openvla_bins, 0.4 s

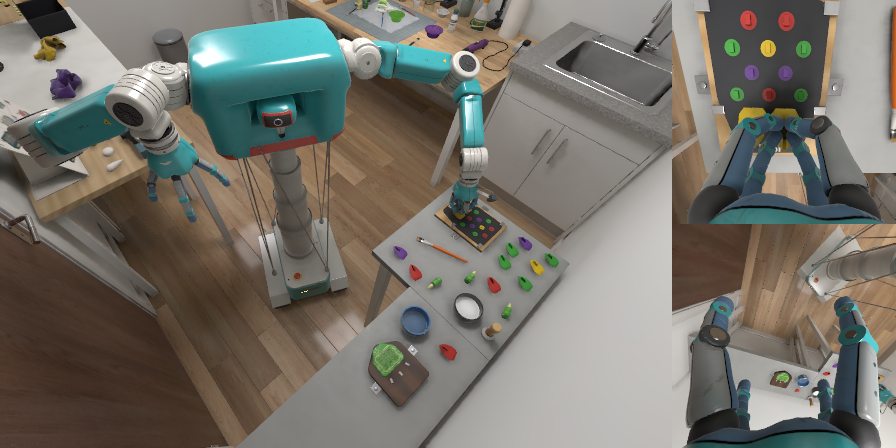R -303 -72 676, -1 55 84, 96 -23 16, 126, tips 0 -73 123, 72 0 123, 0 72 123, -72 0 123. L 437 -51 1132, 12 67 73, -6 74 -67, 9, tips 0 10 122, 10 0 123, 0 -12 124, -13 0 124. Base. Camera 965, 1 -55 -83

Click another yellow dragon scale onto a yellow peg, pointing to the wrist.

128 128 128 128 128 128 255 128 128 128 128 128 128 128 128 128 128 128 128 137 141 129 132 130 131 40 128 130 129 129 128 129 128 127 128 128 128 128 128 128 128
